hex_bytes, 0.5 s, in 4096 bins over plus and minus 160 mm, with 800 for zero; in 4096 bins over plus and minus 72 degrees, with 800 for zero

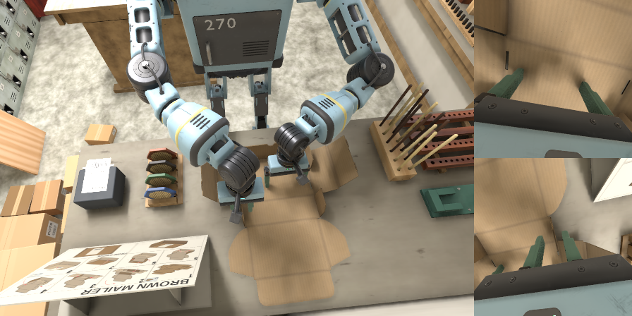R -12 737 228, 1 99 -13, -99 0 -11, 34. L 127 824 344, 2 99 -16, -99 0 -13, 106. Base. Camera 840, -3 89 46, 100 4 0

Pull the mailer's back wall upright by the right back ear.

7D3813A278018077F2BEF800800800800800800091800800800
